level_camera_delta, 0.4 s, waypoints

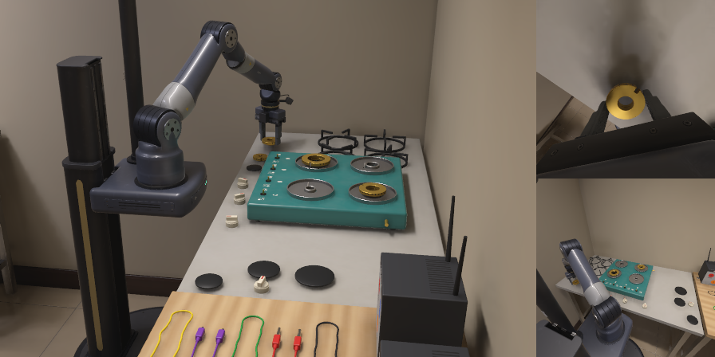R 6 774 2246, 0 100 1, 76 0 -64, 62. Base. Camera 1650, 0 38 92, 100 0 0

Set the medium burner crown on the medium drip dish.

R552469438499549500487
